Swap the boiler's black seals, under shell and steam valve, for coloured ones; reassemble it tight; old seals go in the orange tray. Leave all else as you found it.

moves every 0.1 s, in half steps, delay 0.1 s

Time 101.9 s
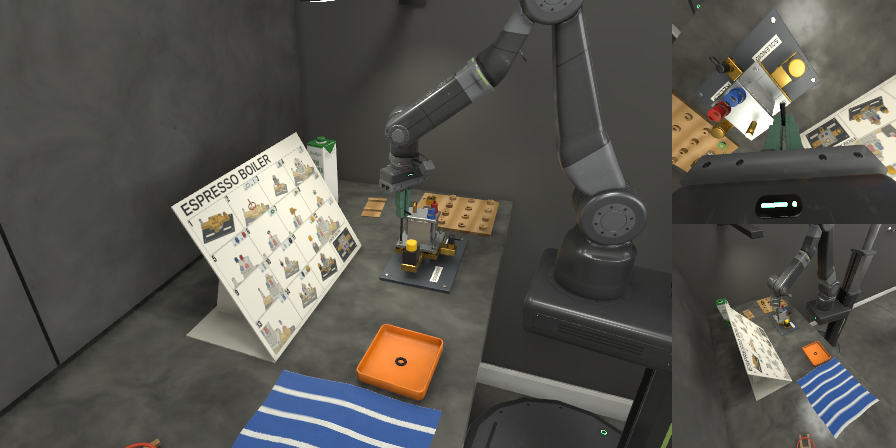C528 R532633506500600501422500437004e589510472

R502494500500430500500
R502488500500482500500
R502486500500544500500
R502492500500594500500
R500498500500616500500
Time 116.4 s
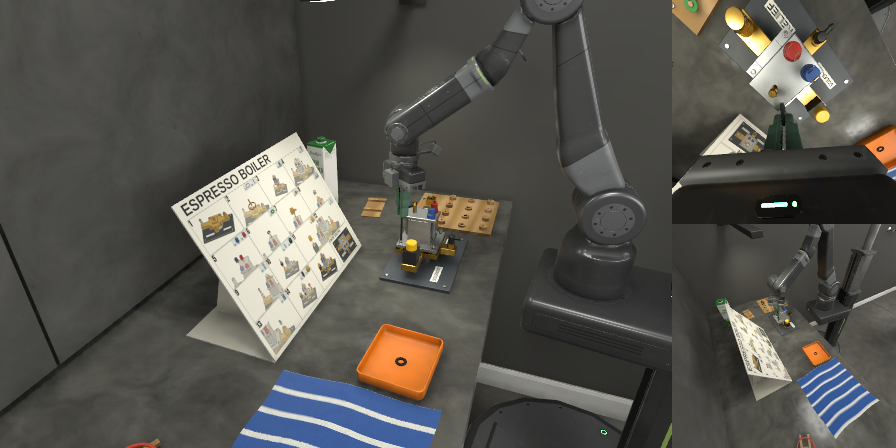C528 R533633507499600500547500412004e590510472

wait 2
R502500500500452500500
R502500500500402500500
R502500500500380500500
R500500500500380500500
R500500500500380500500
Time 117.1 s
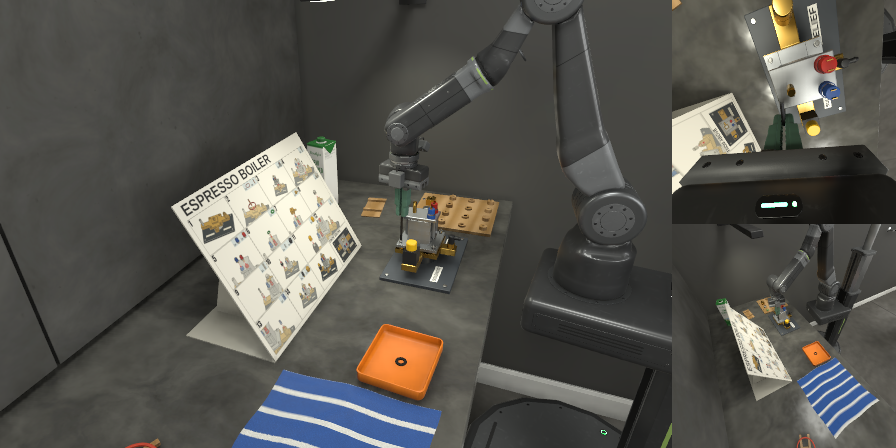C528 R532633507499600500587500451004e590510472

R502500500500380500500
R501500498500380500500
R501500498500380500500
R501500498500378500500
R501500498500378500500
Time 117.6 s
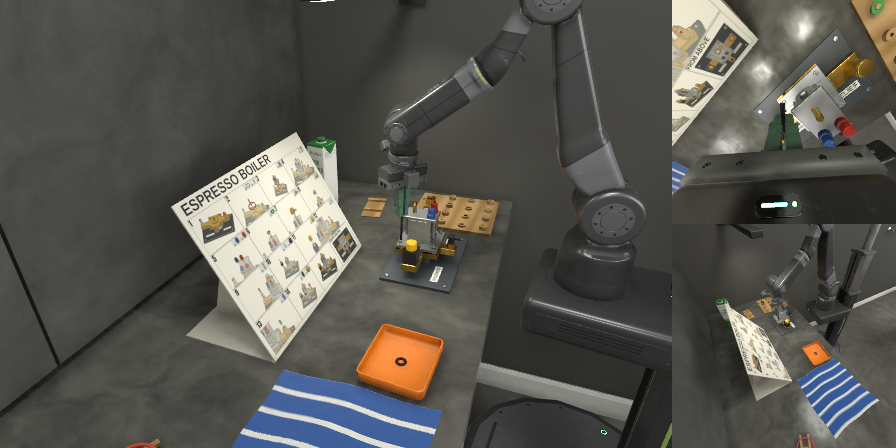C528 R532633507500600500583500556004e589510472

R501500498500380500500
R501500498500380498500
R502500500500380498500
R502500500500380500500
R504500499500380500500
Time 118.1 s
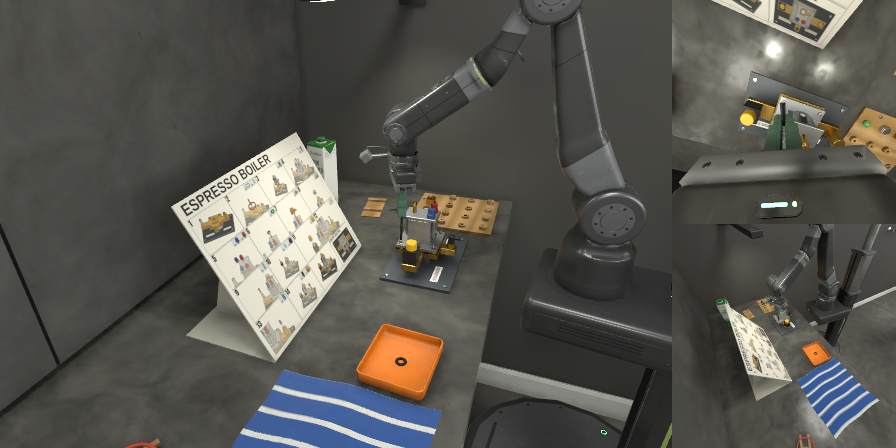C528 R532633506501600500487500599004e589510472

R501500498500380500500
R502500500500380500500
R502500500500378500500
R504500499500378502500
R502500500500380502500
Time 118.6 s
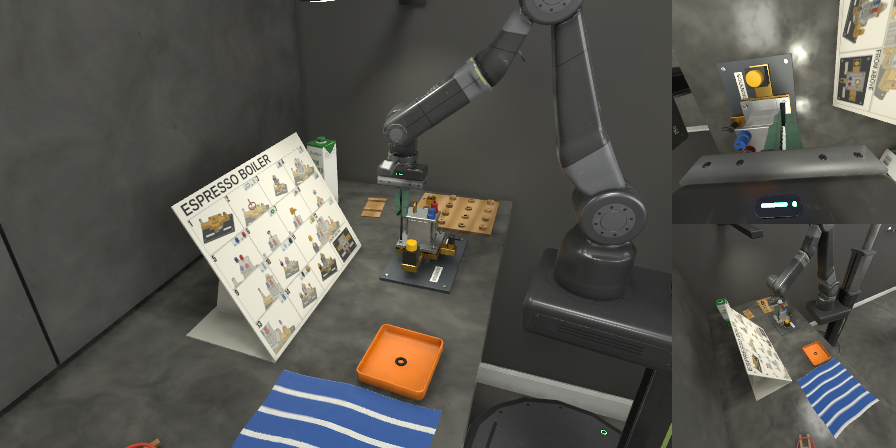C528 R532633506501600500402501521004e589510472

R502500500500380500500
R502500500500380500500
R502500500500380500500
R502500500500388502500
R502496500500428500500
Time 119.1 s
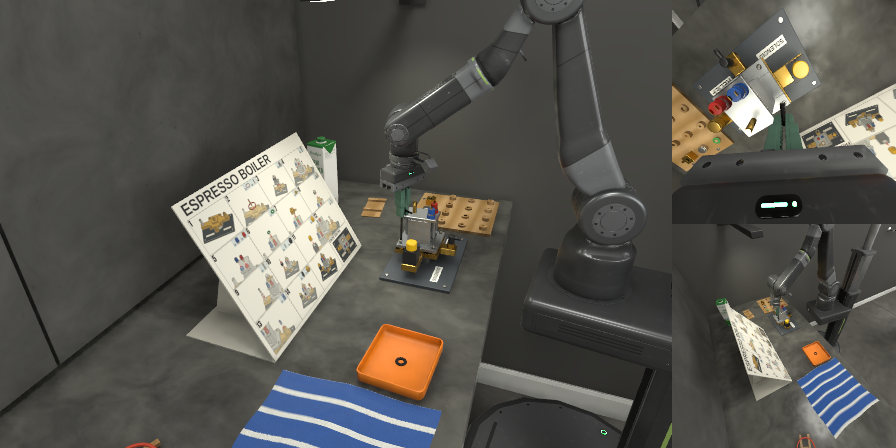C528 R532633506500600501429500430004e590510472

R502492500
R502480500500496500500
R502470500500508502500
R506470499500544500500
R508476498500582500500
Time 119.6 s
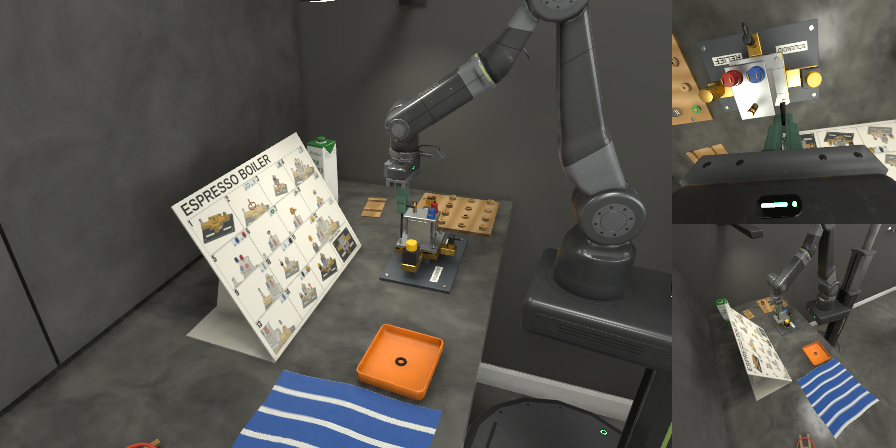C528 R533629506499600501453500412004e592509471

R511482495500602500500
R517486492500608500500
R522490491500608500500
R526494490500608500500
R528496489500608500500
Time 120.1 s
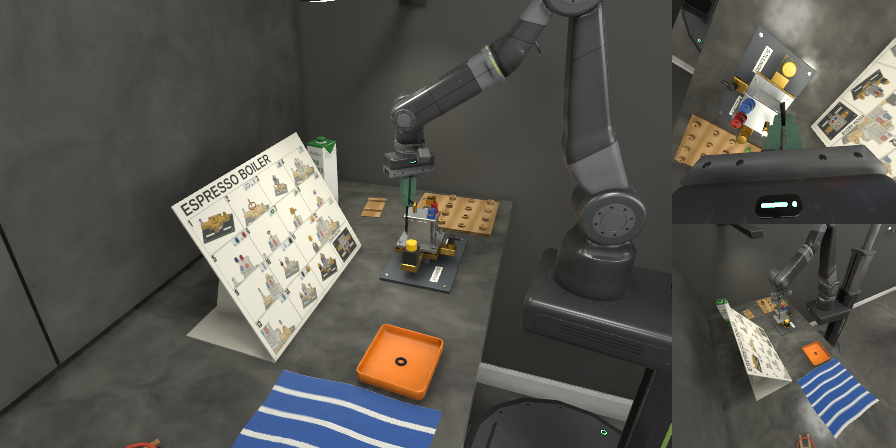C528 R537625504500600501400500490004e599506469

R530500489500610500500
R530500487500610500500
R530500487500608500500
R528498487500608500500
R530500489498610500500
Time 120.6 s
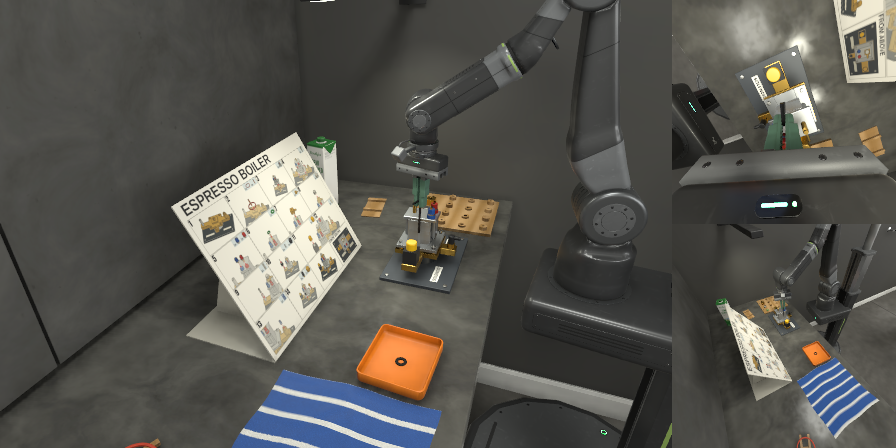C528 R543625502500600501431500572004e603505467

R528502489498610500500
R524504490500606498500
R517506492500594498500
R511510495500578500500
R506508499500546500500
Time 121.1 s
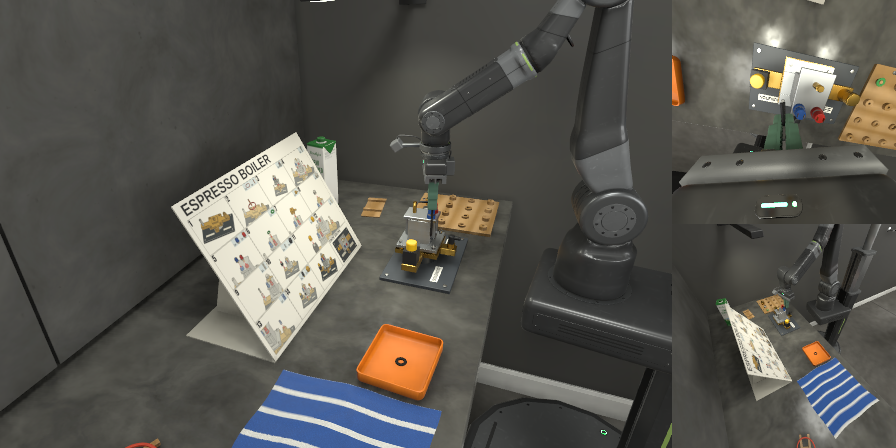C528 R550626499501600500520500598004e608504466

R502502500500516500500
hold
hold
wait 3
R505512497
R511524495
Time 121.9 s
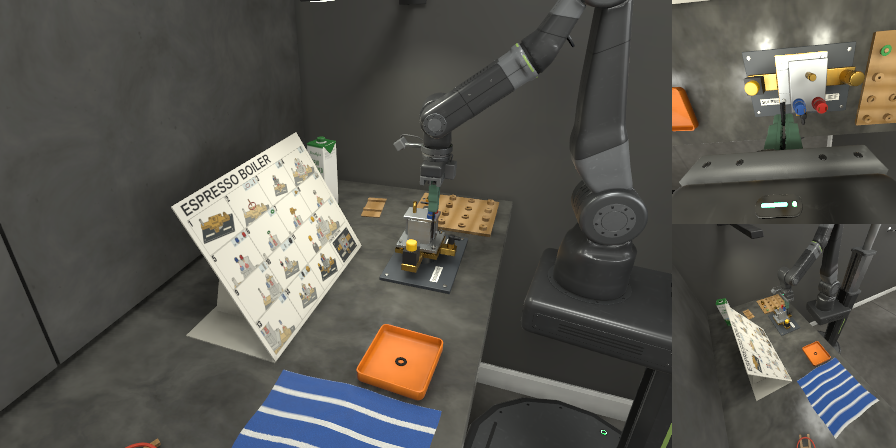C528 R550627499501600500539500592004e607504466

R509526496
R504520499
R500516500
R502510500
R502508500
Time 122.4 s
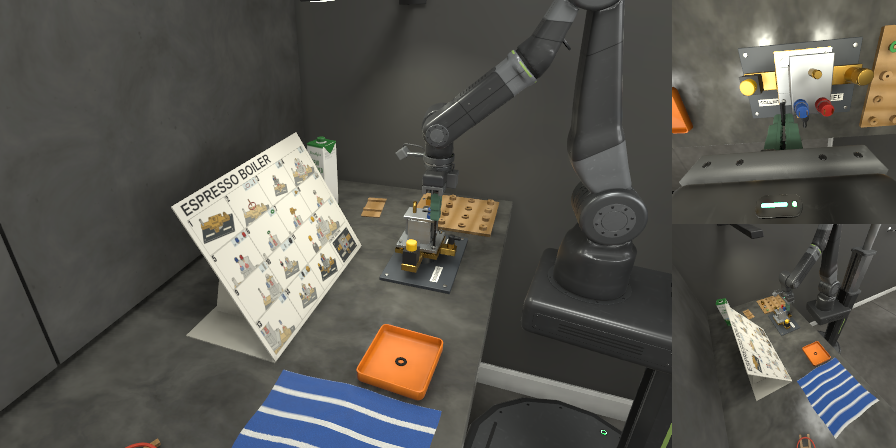C528 R551632498501600500539500592004e604505467

R502506500
hold
hold
R502500500500452500500
R502500500500402500500
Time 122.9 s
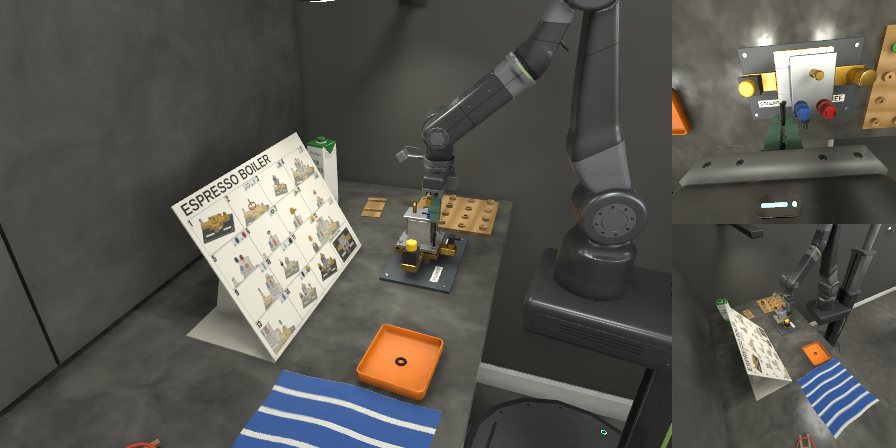C528 R551634498500600500539500592004e603505467

R502500500500382500500
R502500500500380500500
R501500498502380500500
R501500498502380500500
R502500500500380500500
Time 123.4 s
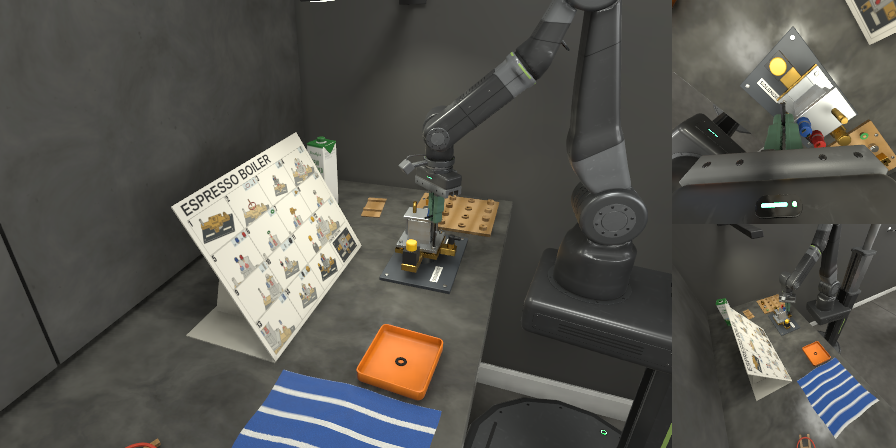C528 R551634498500600500443500582004e603505467

R502500500500380500500
R502500500500380500500
R502500500500378500500
R502500500500378500500
R502500500500380500500
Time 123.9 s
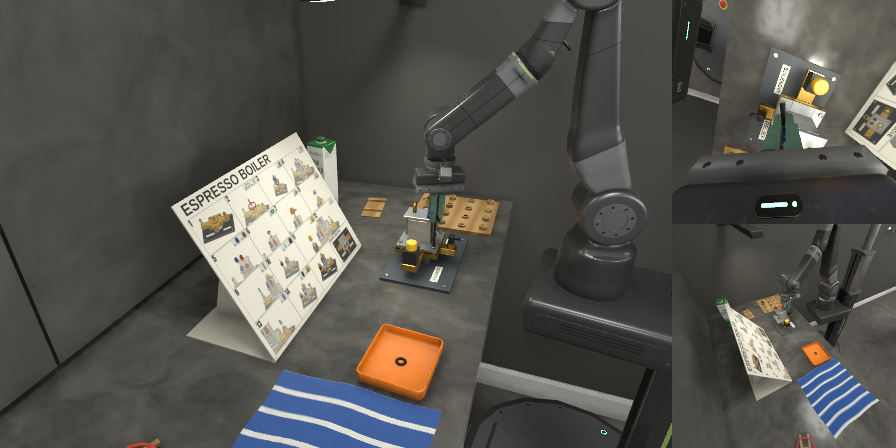C528 R552633498500600501401500486004e604505466

R502500500500380500500
R502500501500388500500
R502494500500430500500
R502488500500480500500
R502488500500540500500
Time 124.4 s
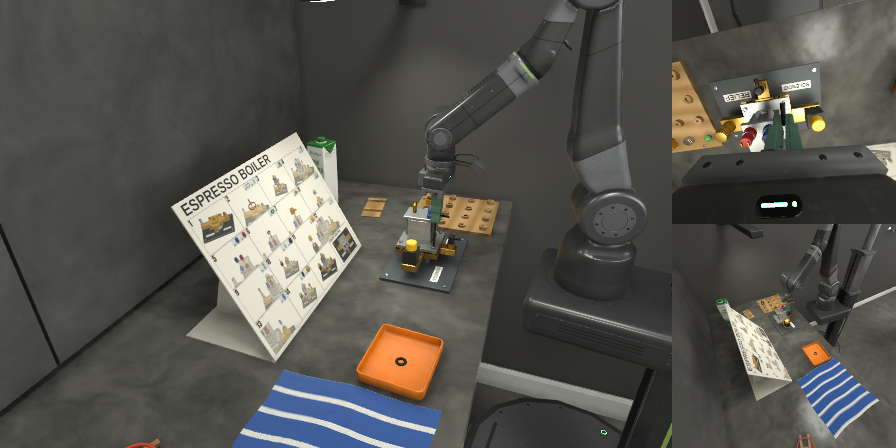C528 R552633498499600501455500411004e604505466

R500494500500586500500
R500498500500606500500
R500500500500608500500
R500500500500608500500
R500498498500610500500
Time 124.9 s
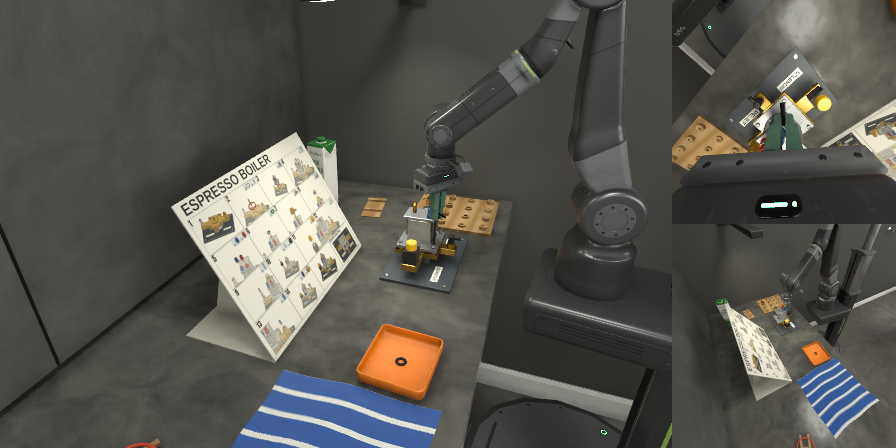C528 R552632498500600501408500460004e605504466

R500498498500610500500
R500500500500608500500
R500500502500608500500
R500500500500610500500
R500500500500610500500
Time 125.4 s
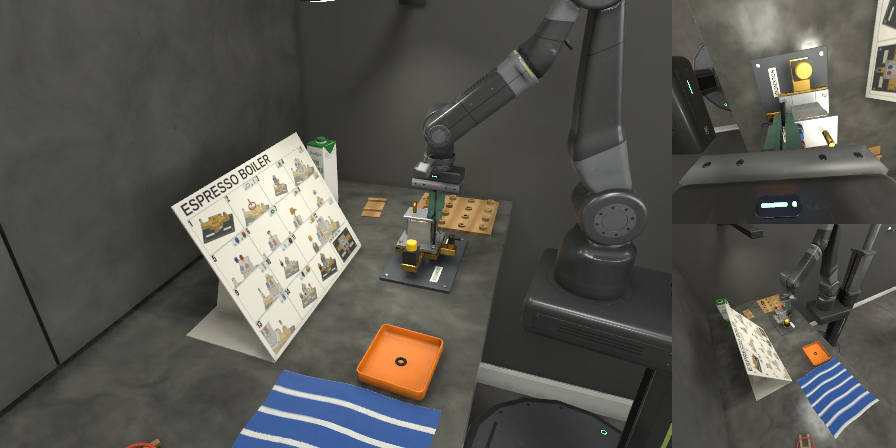C528 R552632498501600501417500556004e605505466

R500500500500610500500
R502498501500610500500
R502498501500610500500
R502500500500610500500
R500502500500602500500
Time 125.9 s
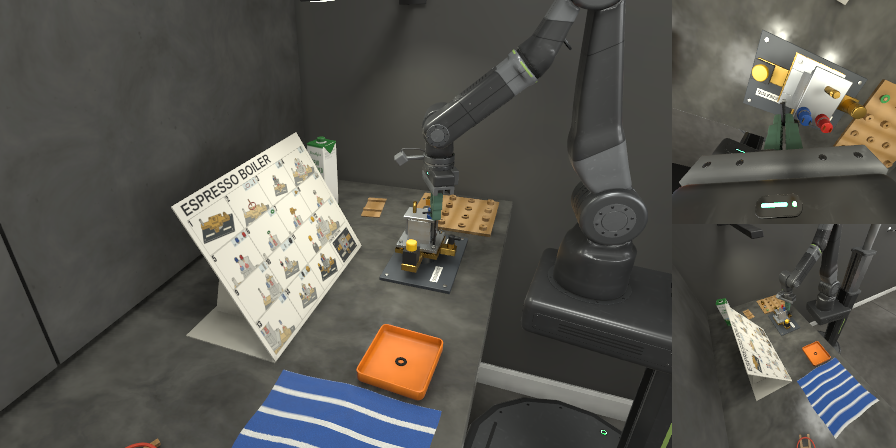C528 R551632498501600500504500600004e605505466

R500504500500564500500
R502506500500524502500
R502508500
R502506500
hold
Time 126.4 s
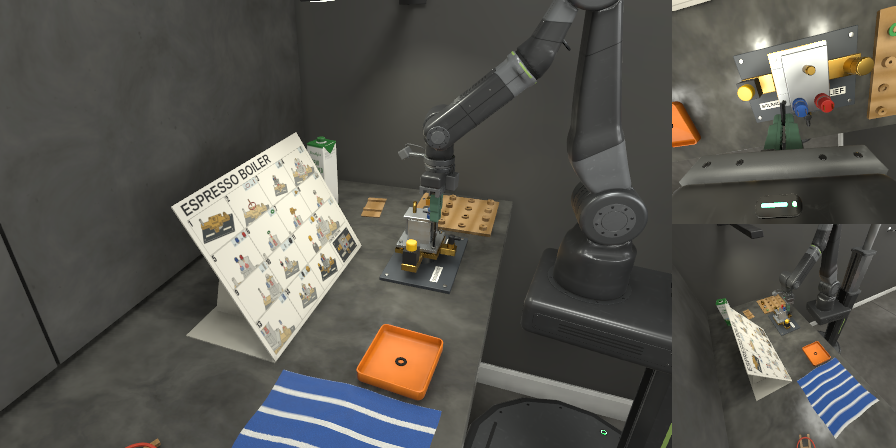C528 R551633498500600500551500586004e604505467

hold
R502500500500456500500
R500500500500410498500
R502500500500392498500
R502500500500392500500
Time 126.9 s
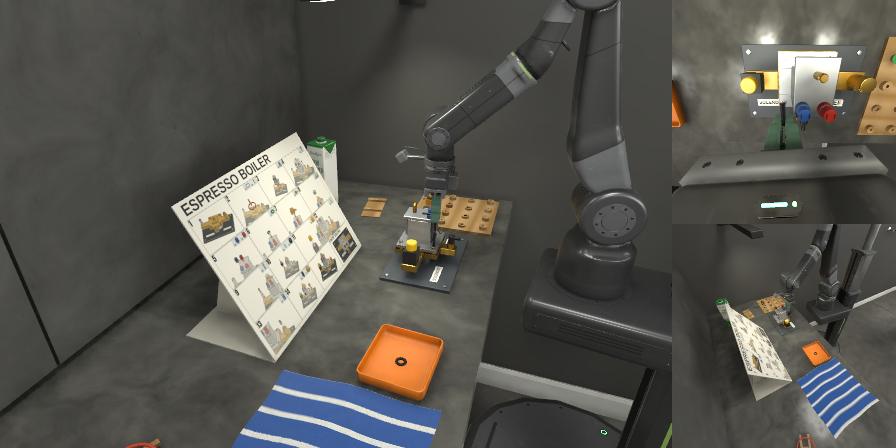C528 R551633498500600500521500598004e603505467

R502500500500390500500
R502500500500390500500
R502500500500390500500
R502500500500390500500
R501500498502390500500
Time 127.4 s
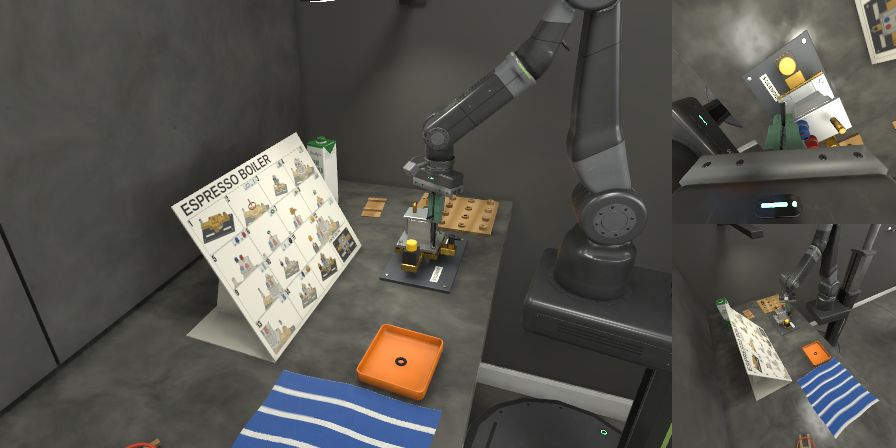C528 R551633498500600500429500570004e603505467

R502500500502390500500
R502500500500390500500
R502500500500392500500
R502500500500392500500
R502500500500390500500
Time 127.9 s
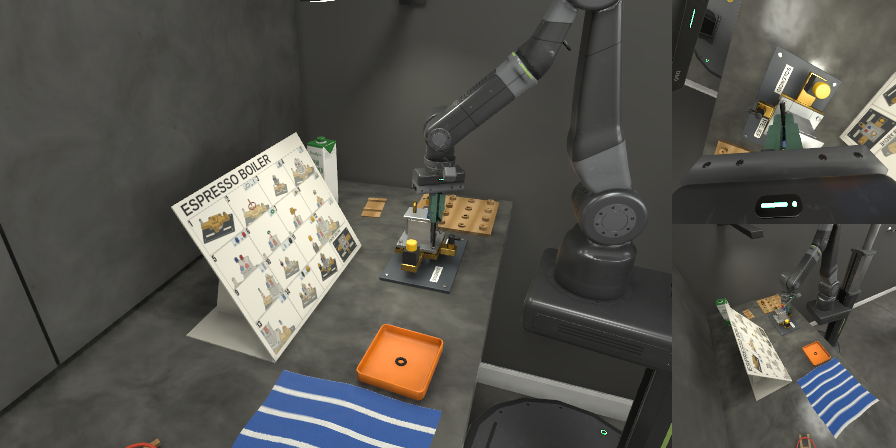C528 R552633498500600501403500477004e604505466

R502500501500390500500
R502500501500398500500
R502494500500436500500
R502488500500482500500
R502488500500540500500
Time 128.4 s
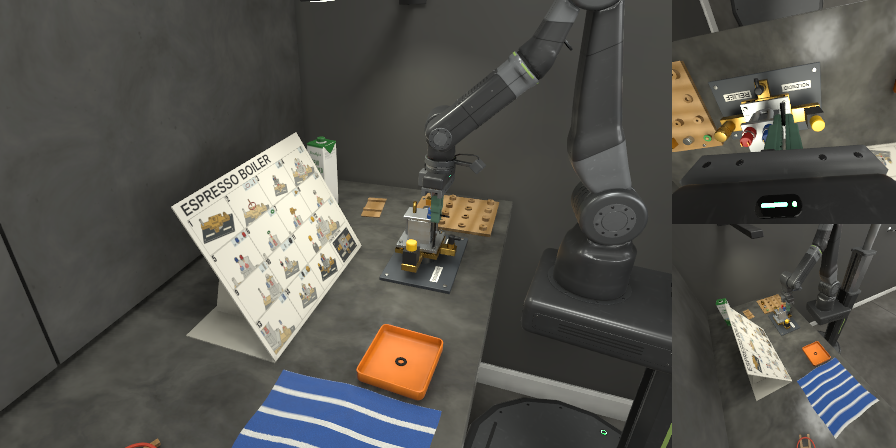C528 R552633498499600501456500410004e605504466

R500494500500586500500
R500498500500606500500
R500500498500608500500
R500500498500610500500
R500498500500610500500
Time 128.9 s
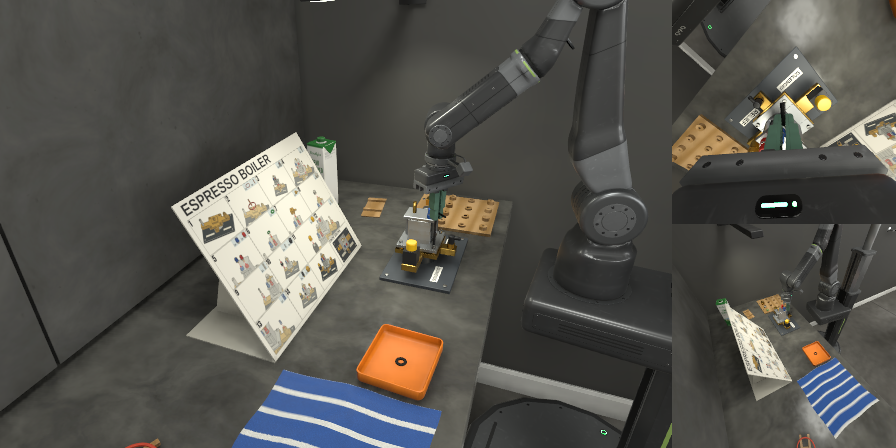C528 R552632498500600501408500460004e605504466

R500498500500610500500
R500500500500608500500
R500500500500608500500
R500500502500610500500
R500498502500610500500
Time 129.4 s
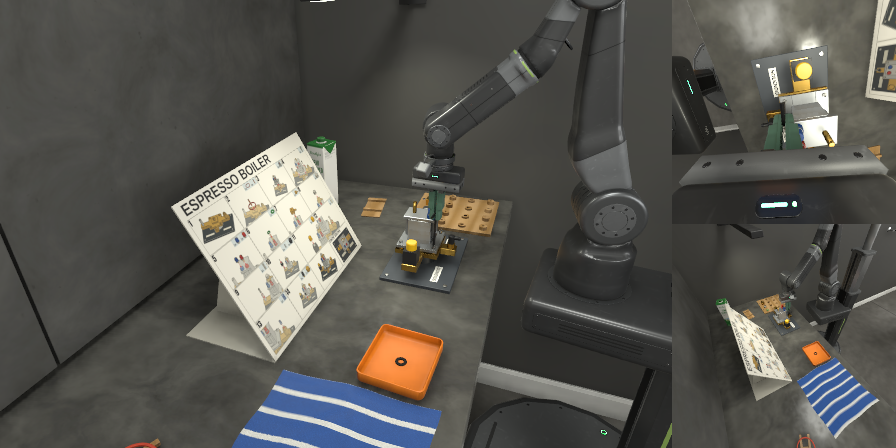C528 R551632498501600501423500564004e605505466

R500500500500610500500
R502500500500610500500
R502500500500610500500
R502500500500610500500
R500502500500602500500
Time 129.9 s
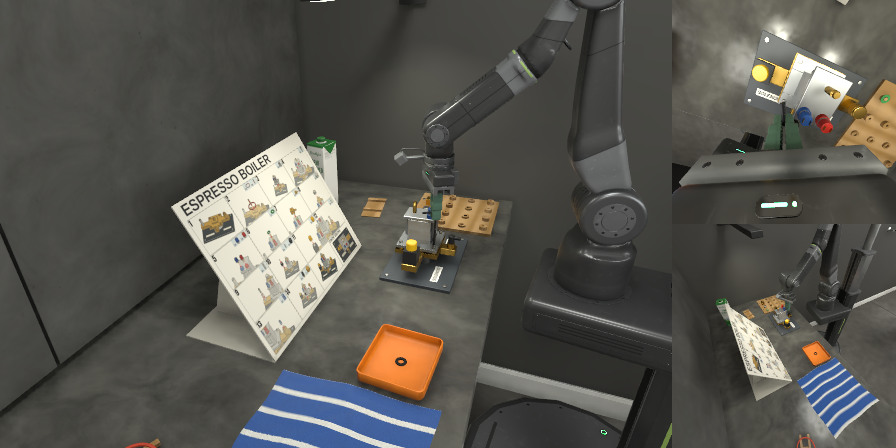C528 R551632498501600500504500600004e605505466

R500504502500564502500
R502506501500524502500
R502506500
R502506500
hold
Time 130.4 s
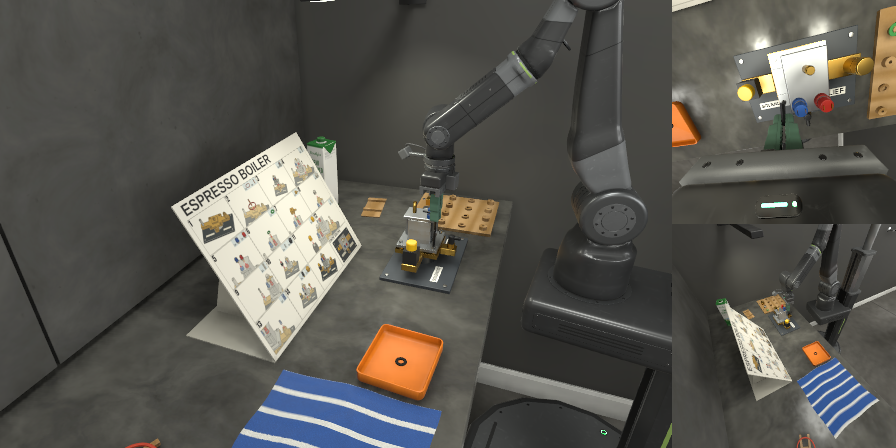C528 R551633498500600500551500586004e604505467

hold
R502500500500456500500
R500500500500410500500
R502500500500392498500
R501500498500390498500
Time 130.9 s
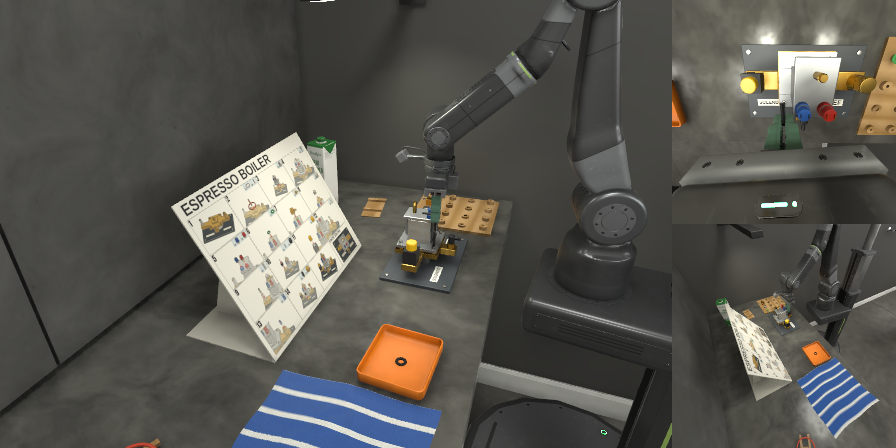C528 R551633498500600500511500599004e603505467

R501500498500390500500
R501500498500390500500
R502500500500392500500
R502500500500392500500
R502500500500390500500
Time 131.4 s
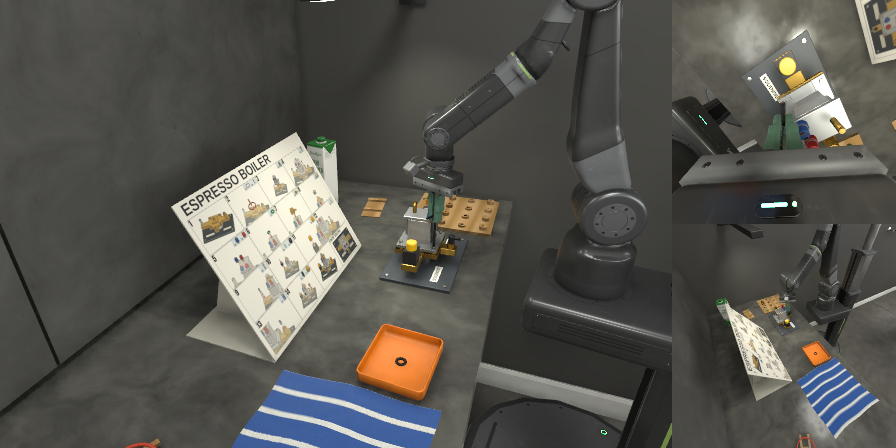C528 R551633498501600500429500570004e603505467

R502500500500390500500
R502500500500390500500
R502500500500390500500
R502500500500390500500
R502500500500390500500
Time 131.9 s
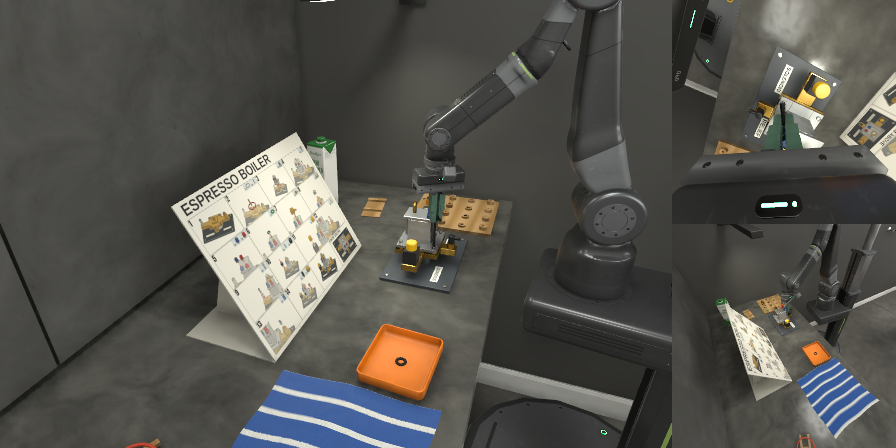C528 R552633498500600501403500477004e604505466

R502500500500390500500
R502500500500398500500
R502494500500436500500
R502488500498484500500
R502488500498542500500
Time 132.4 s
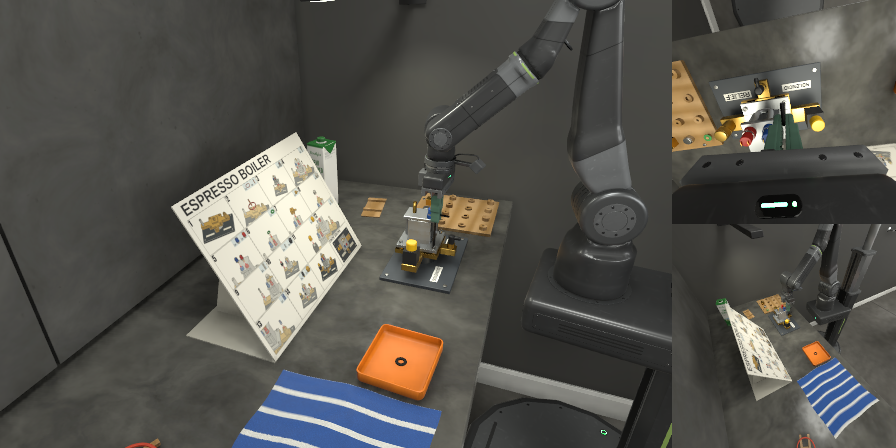C528 R552633498500600501456501410004e605504466

R500494500500586500500
R500498500500606500500
R500500500500608500500
R500500500500608500500
R500498498500608500500
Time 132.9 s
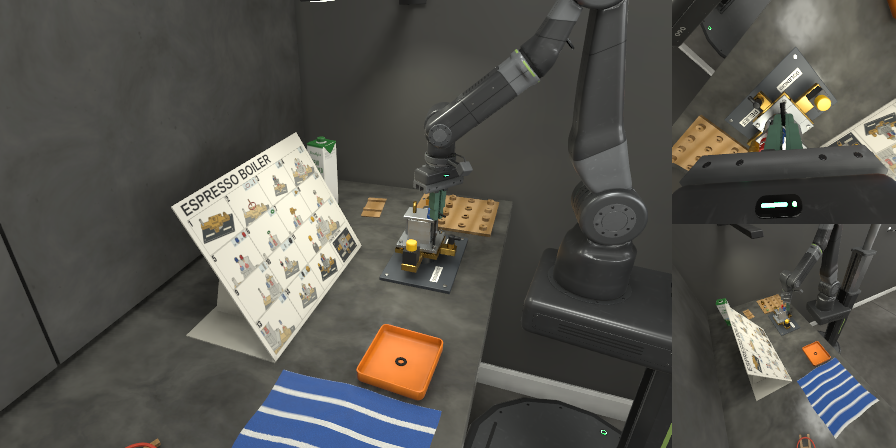C528 R552632498500600500408500461004e605504466

R500498500500610500500
R500500500500610500500
R500500500500610500500
R500500500500610500500
R500498500500610500500
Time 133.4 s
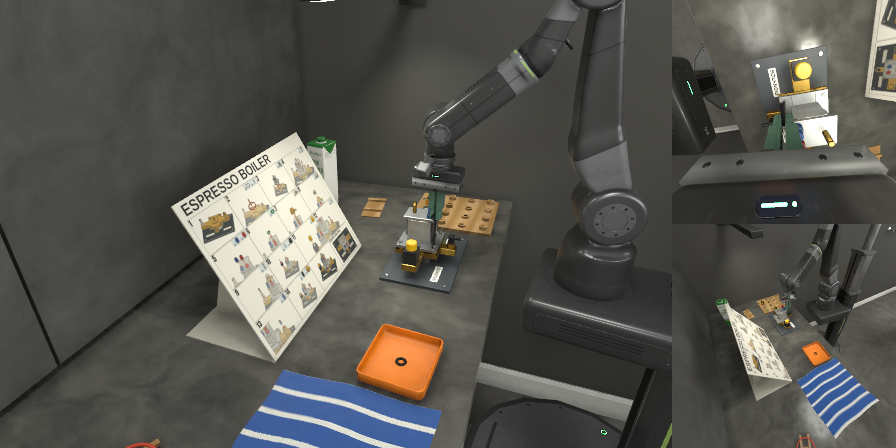C528 R551632498500600500418500557004e605504466

R500500500500608500500
R502500501500608500500
R502500501498610500500
R502500500498610500500
R500500500500602500500
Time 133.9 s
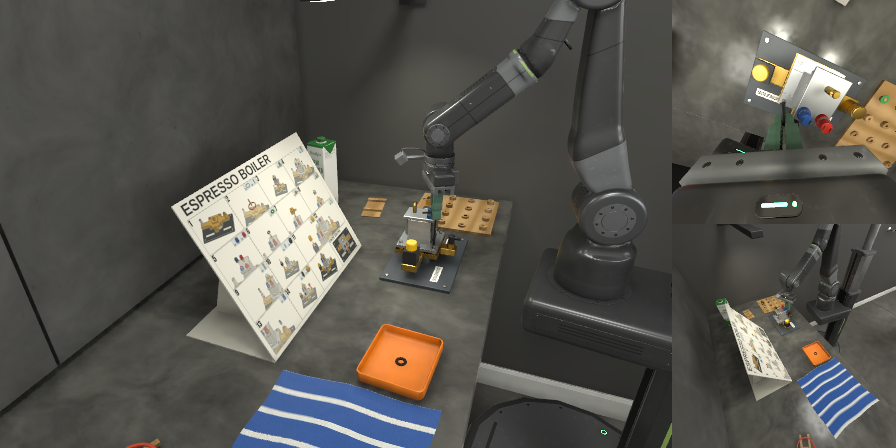C528 R551632498500600500504500600004e605505466

R500504500500564500500
R502506500500524500500
R502508501
R502506500
R502504500500500500500
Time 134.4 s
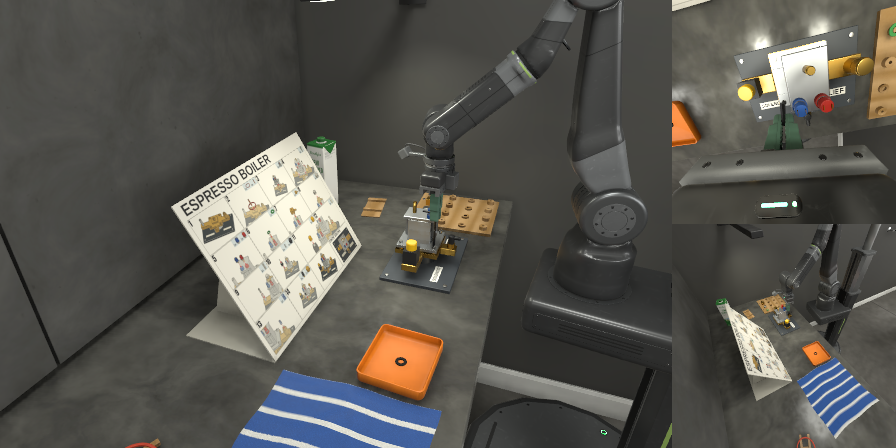C528 R551633498500600500550500586004e604505467

hold
hold
R502500500500456500500
R502500500500410500500
R502500500500392500500
